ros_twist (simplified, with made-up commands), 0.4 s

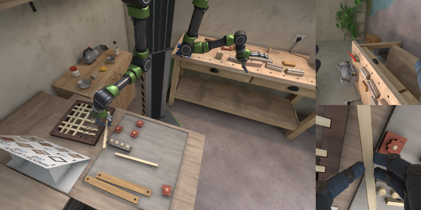R 238 -541 95, 6 13 -99, 36 92 14, 7, tips 0 -12 143, 12 13 146, -12 12 146. L 402 521 317, 66 62 -42, -31 -28 -91, 126, tips 0 75 145, 12 -74 147, -12 -74 147. Base. Camera 835 -545 882, -56 35 -75, 49 87 4

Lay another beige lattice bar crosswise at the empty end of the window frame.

right_twist: {linear: {x: -0.202, y: -0.064, z: -0.026}, angular: {x: 0.00, y: 0.00, z: -0.61}}
right_gripper: {position: 0.000}
right_thumb: {thumb_x: 0.000, thumb_y: 0.000, thumb_z: 0.000}
right_index: {index_x: 0.000, index_y: 0.000, index_z: 0.000}
right_middle: {middle_x: 0.000, middle_y: 0.000, middle_z: 0.000}
left_twist: {linear: {x: -0.001, y: 0.000, z: 0.000}, angular: {x: 0.00, y: 0.00, z: 0.00}}
left_gripper: {position: 0.126}
left_thumb: {thumb_x: 0.000, thumb_y: 0.000, thumb_z: 0.000}
left_index: {index_x: 0.000, index_y: 0.000, index_z: 0.000}
left_middle: {middle_x: 0.000, middle_y: 0.000, middle_z: 0.000}
cmd_vel: {linear: {x: 0.000, y: 0.000}, angular: {z: 0.000}}
